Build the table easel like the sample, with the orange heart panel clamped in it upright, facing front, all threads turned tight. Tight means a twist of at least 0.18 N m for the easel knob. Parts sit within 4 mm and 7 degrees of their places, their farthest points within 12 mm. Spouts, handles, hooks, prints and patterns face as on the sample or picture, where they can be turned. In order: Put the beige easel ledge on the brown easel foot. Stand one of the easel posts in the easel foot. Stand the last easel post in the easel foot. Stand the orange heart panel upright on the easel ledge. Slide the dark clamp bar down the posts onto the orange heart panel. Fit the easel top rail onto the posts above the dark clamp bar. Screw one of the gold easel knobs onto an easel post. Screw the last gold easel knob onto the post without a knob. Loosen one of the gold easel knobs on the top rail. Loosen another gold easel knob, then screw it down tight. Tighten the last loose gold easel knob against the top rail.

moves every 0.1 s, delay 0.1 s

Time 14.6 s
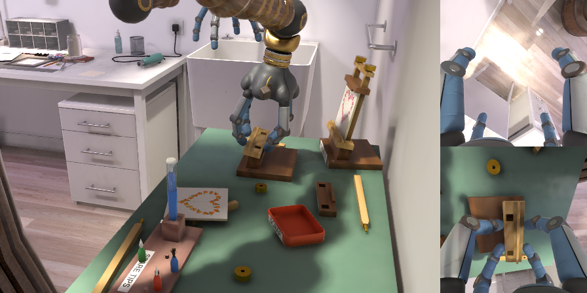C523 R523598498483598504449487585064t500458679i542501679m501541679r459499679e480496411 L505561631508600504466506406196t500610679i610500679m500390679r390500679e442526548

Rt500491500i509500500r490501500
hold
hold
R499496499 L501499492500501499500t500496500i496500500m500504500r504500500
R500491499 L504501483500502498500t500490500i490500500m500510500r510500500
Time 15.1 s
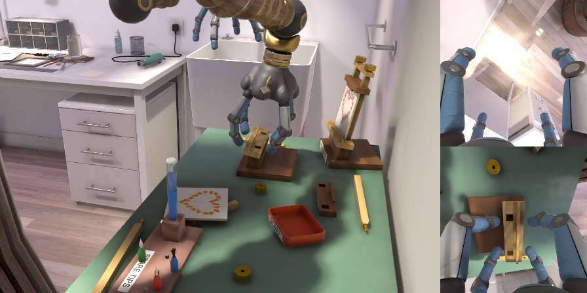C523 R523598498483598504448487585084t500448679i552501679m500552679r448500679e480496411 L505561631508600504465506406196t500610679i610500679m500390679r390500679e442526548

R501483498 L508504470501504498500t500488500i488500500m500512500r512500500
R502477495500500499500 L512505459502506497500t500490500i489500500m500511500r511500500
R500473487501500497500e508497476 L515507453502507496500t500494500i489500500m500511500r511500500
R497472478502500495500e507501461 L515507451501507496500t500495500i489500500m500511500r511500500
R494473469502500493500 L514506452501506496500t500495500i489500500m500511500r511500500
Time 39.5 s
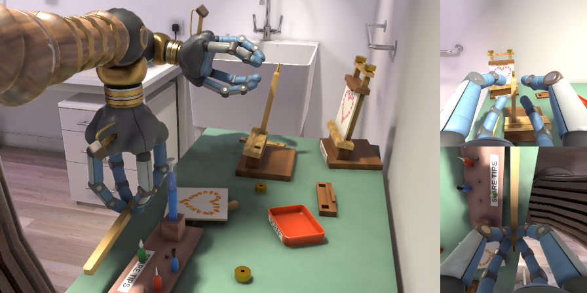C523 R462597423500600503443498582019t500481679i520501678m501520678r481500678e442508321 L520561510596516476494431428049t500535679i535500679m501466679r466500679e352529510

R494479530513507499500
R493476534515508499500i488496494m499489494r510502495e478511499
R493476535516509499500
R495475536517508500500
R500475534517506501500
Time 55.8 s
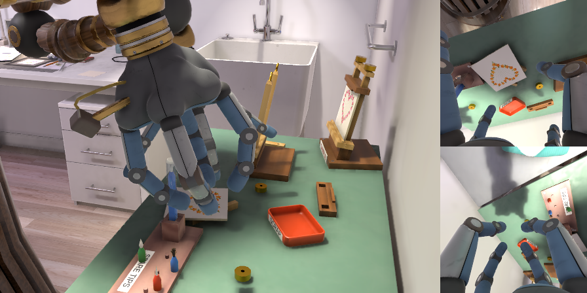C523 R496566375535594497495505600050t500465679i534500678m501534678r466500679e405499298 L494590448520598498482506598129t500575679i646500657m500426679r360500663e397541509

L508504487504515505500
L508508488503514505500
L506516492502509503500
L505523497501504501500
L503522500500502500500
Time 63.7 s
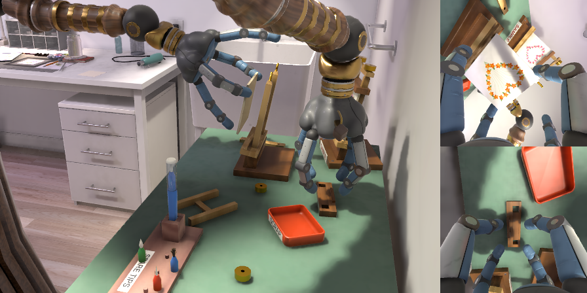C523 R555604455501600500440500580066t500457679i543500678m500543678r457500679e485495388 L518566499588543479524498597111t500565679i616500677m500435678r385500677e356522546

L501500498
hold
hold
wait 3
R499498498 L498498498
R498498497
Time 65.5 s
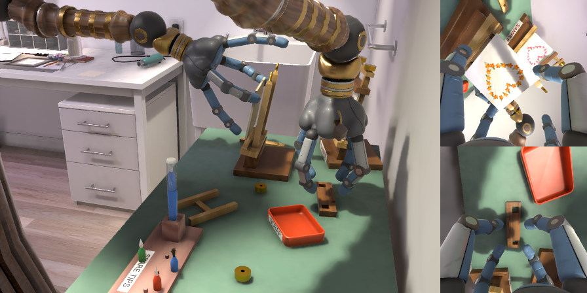C523 R555604455501600500440500580066t500457679i543500678m500543678r457500679e485495387 L523569497589541479524499597111t500565679i616500677m500435678r385500677e362526543

L503506499
L500506499
L498506499
L498504499
L499502499
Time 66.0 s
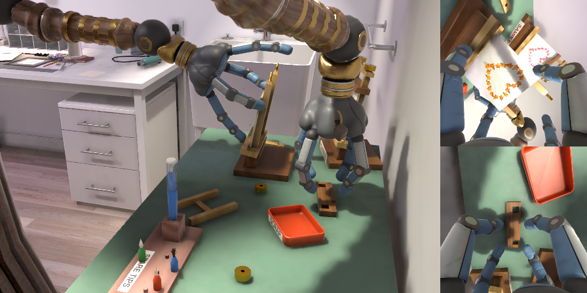C523 R555604455501600500440500580066t500457679i543500678m500543678r457500679e485495387 L524572497589541479524498597111t500565679i616500677m500435678r385500677e363527542

hold
hold
R499501499 L498500500t500473493m499539489
R499503499 Lt500491498m500514498
R498506499 Lt500501500m501500500
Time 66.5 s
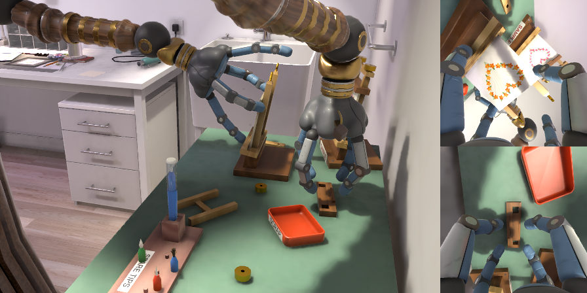C523 R555604455500600500440500580066t500457679i543500678m500543678r457500679e484495388 L524573497589541479524498597111t500566679i616500677m500435679r385500677e363527542

R499509499 Lt500501500m501499500
R499511499 Lt500501500m501499500
R499511499 L498499499t500502500m500499500
R499508499500499500500 L494497500t500506500i507500497m500494500r493500497
R499504499t500502500i498500500m500498500r503500500 L488494502t500513500i518500490m500487500r484500492
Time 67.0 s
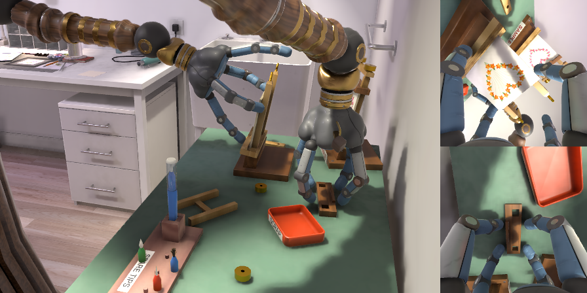C523 R555609455500600500440500580066t500457679i543500678m500543678r457500679e483496391 L524573497589541479524498597117t500569679i616500677m500432679r385500677e362527542

R498501500500500500500t500505500i496500500m500496500r505500500 L481491503t500510500i520500488r478500488
R498501499 L477491504t500505500i518500488m500493500r481500488
Rt500505500i496500500m500496500r505500500 L478491504i513500490r486500489
Rt500505500i496500500m500496500r505500500 L480492504i510500493r491500493
Ri496500500r505500500 L485493502i506500495r494500495
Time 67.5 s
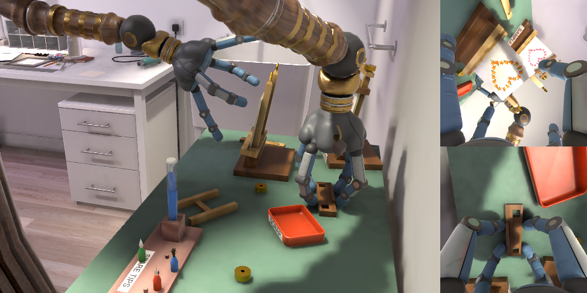C523 R555611455500600500439500580056t500463679i539500678m500539678r462500679e483496393 L513569500589541479524498597140t500580679i641500661m500420679r359500662e352520545

Rt500505500i496500500m500496500r505500500 L491496501
Rt500505500i496500500m500496500r505500500 L496498500r499500499
Rt500501500i500499500m501500500r501499500 Li501500499
Rt500503498i495499498m500496498r505499498
Rt500506497i491499496m500491496r509499496
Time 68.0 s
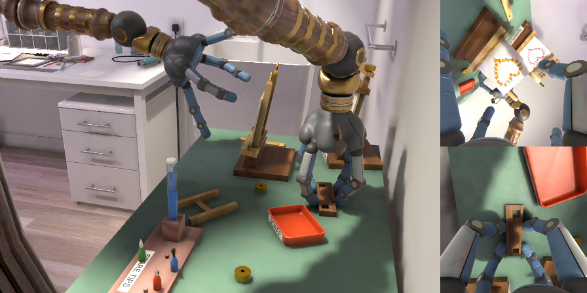C523 R555611455500600500440500580051t500466679i536500679m500537679r466500679e483496393 L510568500589541479524498597140t500580679i646500658m500420679r354500658e349519545

R498500499t500508496i488500495m500488495r512500495 L499498499m500501500
R498496499r510500496 L499496496498500501500t500497500i498500502m500506500r502500501
R498490498r509501496 L499494490494500502500t500499500i501500500m500501500r499500500
R498480497501500500500i490499496 L499489482490500503500
R498473497503499500500 L498484475487500504500
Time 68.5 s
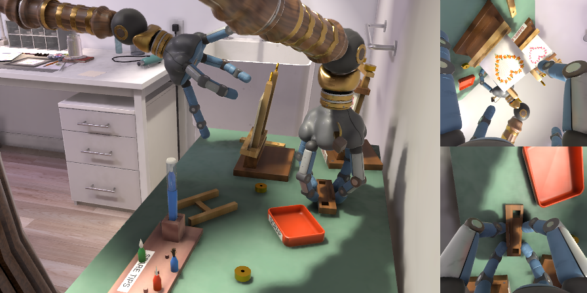C523 R555607455500600500439500580047t500468678i535501678m500535678r468500678e484496389 L510565497588541475524508597136t500578679i647500657m500423679r354500658e351519547

R497472491506496501500 L498482471485500506500
R494474485510493501500e497501458 L499481470484500507500m500499500e510507498
R493476482513491500500 L499481470484500507500e511508496
R492478480515490500500 L499481469484500508500
R491479479516489500500 L499481469484500508500
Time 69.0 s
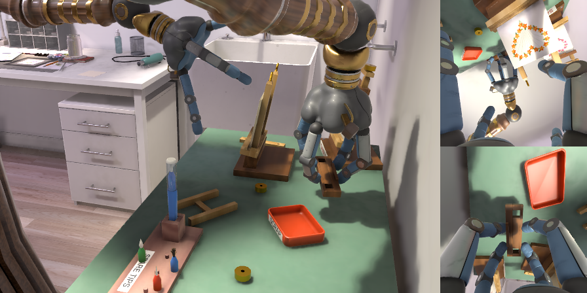C523 R553594449500599516431488571047t500468678i535501678m500535678r468500678e482497370 L510556482583543465520536591138t500579679i645500659m500422679r354500657e354521546

R491479479516489499500 L498481471484500508500
R491478479516490498500 L498483472485500509500
R490478479516490498500m499491496r509502496 L499483473485500510500
R490476479515490497500 L499484475485500510500
R488476480515491497500 L499485477486500510500
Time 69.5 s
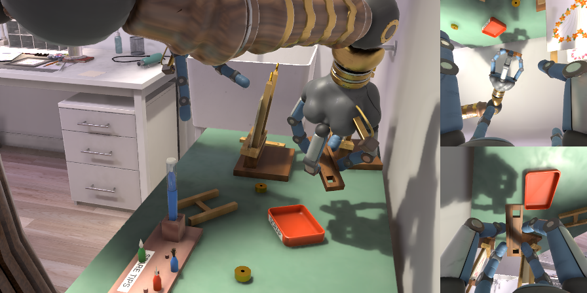C523 R548582439497590544418473550047t500468678i535501678m500535678r468500678e469503347 L510547466576544452510565576138t500579679i645500659m500421679r354500657e360526541

R486475480516491496500e474509475 L499487479486500510500
R483474481516491496500 L499488481486500511500
R481472481516491495500 L499488482487500511500
R479472482516491495500 L499489484487500511500
R478471482516492495500 L498491486487500512500
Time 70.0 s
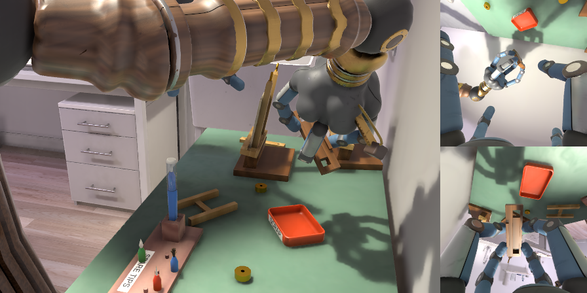C523 R539565428495572570408470524047t500468678i535501678m500535677r468500678e449511331 L509540453566545440492584554138t500579679i645500659m500421679r354500657e368532534

R476469483516492494500e470511489 L499492488487500512500
R474468483516493494500e469511490 L499493489487500512500
R472467483516493494500 L499493491487500513500
R471466483516493493500 L498495494488500513500
R470466483516494493500 L499496495489500513500
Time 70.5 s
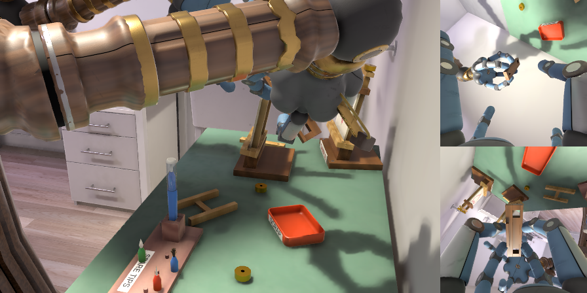C523 R526548419494551586403478506047t500468678i535501678m500535677r468500678e434517327 L509536448557543430472590533138t500579679i645500659m500421679r354500657e373535530

R469466484516495493500i489498496m498490497r508502497e468513503 L499498495489500514500
R469465485516495492500 L499497496489500514500
R470466485515495492500 L498497497490500514500
R472470487514496493500 L499498497491500515500
R479477491511497495500 L499498497491500515500
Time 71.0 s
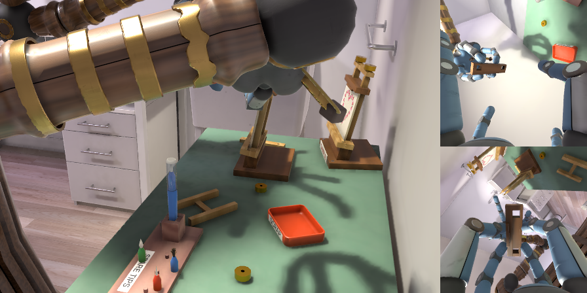C523 R511529410493526596400494495047t500468678i534501678m500535678r467500678e414525330 L508535445545542421448584515138t500579679i645500659m500421679r354500657e379537525

R486486495508497497500e492503504 L499497497491500515500
R493494498 L499497497491501515500
R497499500 L499497496491501515500
L499498496492500516500
L498498496493501516500
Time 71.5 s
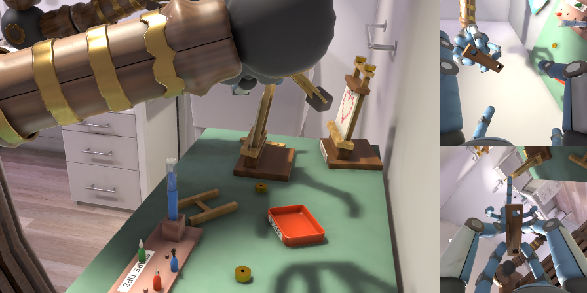C523 R506523408492517598400499492047t500468678i534501678m500535678r467500678e409528333 L508534442533539414426567501138t500579679i645500659m500421679r354500657e386539520

L498497497493501516500
L499497497493501516500
L499497496494501516500
R499499501 L499498496494501517500
L499498497495501517500
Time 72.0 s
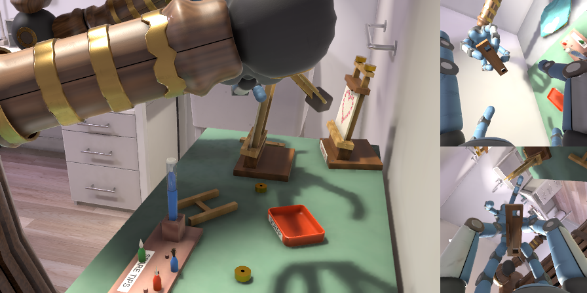C523 R506523408491517598400499491047t500468678i534501678m500535678r467500678e409528333 L507532439519535408407537495138t500579679i645500659m500421679r354500657e395541515

L499497497495501517500
L498497496496502517500
L498497496496502517500
L499498496496502517500
L499498496497502517500
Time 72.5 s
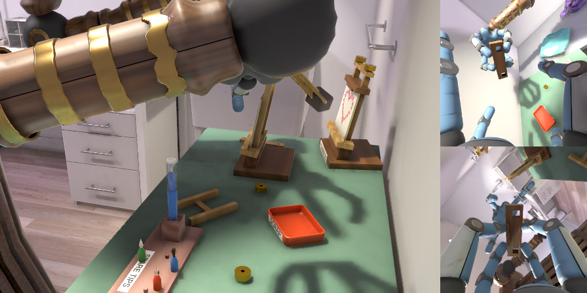C523 R506523408491517598400499491047t500468678i534501678m500535678r467500678e409528333 L506531437507531405400507495138t500579679i645500659m500421679r354500657e402541511

L498498496497502517500
L498497496498502517500
L499497497498502517500
L499497497498503517500
L499498496499503517500
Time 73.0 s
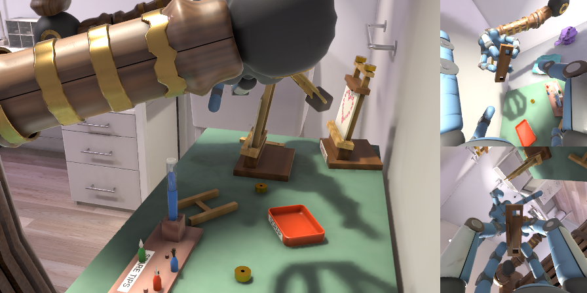C523 R506523408491517598400499491047t500468678i534501678m500535678r467500678e409528333 L506530434493526404404473499138t500579679i645500659m500421679r354500657e410542507

L499497496500503517500
Rt501506498i490497496m497490496r509503497 L499497496500503518500
L498497496500503518500
L498498496501503516500
L499497494501503515500
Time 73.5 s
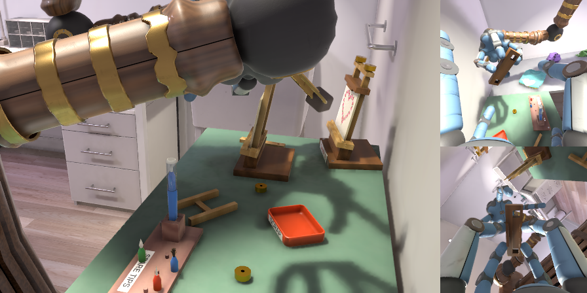C523 R506523408491517598400499491048t500468678i534500678m500535678r467500678e409528333 L505529431479521405420440505138t500579679i645500659m500421679r354500657e419541502

L499496490501503512500
L500496486501502508500
L500496482500501504500
L500495480
L500496485500500500500
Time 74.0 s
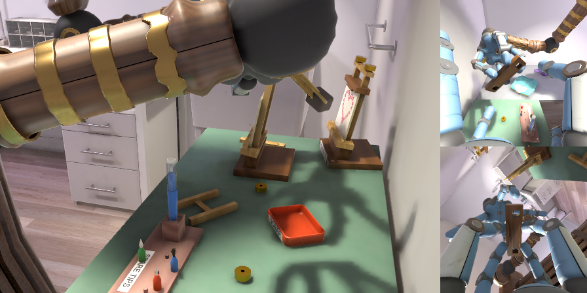C523 R506523408491517598400499491048t500468678i534500678m500535678r467500678e409528333 L505527423472518406430429507138t500579679i645500659m500421679r354500657e423540499

L500497491
hold
L499499500
hold
hold
hold
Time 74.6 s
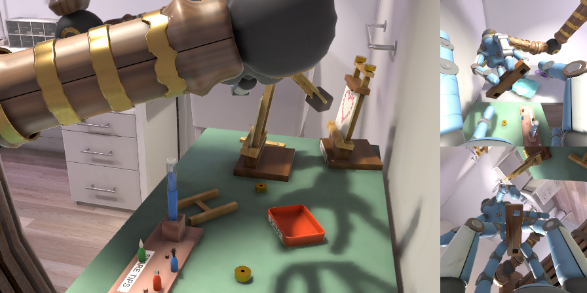C523 R506523408491517598400499491048t500468678i534500678m500535678r467500678e409528333 L506526419473518406430429507138t500579679i645500659m500421679r354500657e424540498

hold
R499500502 L499500503
R498500503 L499500504
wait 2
R499499501 L499499501
hold
L499499499
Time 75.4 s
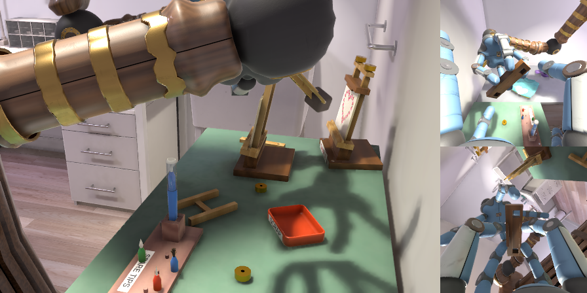C523 R506523408491517598400499491048t500468678i534500678m500535678r467500678e409528333 L506526420473518406430429507138t500579679i645500659m500421679r354500657e424540498

L500499497
L500498493
L501498489500499500500
L501498488
L501498489
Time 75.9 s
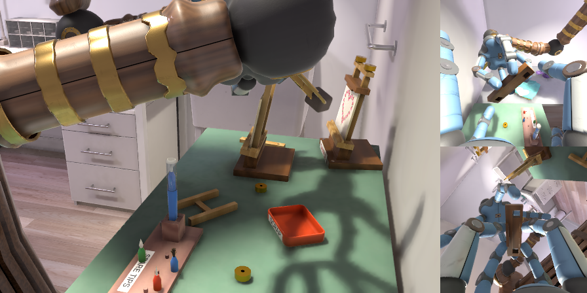C523 R506523408491517598400499491048t500468678i534500678m500535678r467500678e409528333 L507526416473518405430429506138t500579679i645500659m500421679r354500657e425539497

L501498492
L500498495t500498500m500503500
Lt500492500m500508500
L499499500t500489500m500512500
Lt500489500m500512500
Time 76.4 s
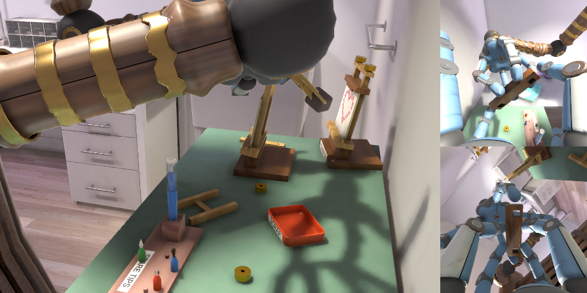C523 R506523408491517598400499491048t500468678i534500678m500535678r467500678e409528333 L507525412473518405430429506124t500572679i645500659m500428679r354500657e426539496

Lt500489500m500511500
Lt500498499i501500499m500505499r501500501
Lt500492498i497500502m500515498r506500505
Lt500486497i493500505m500524496r508500506
Lt500485498i491500507r508500506
Lt500482497i494500505m500526495r508500506
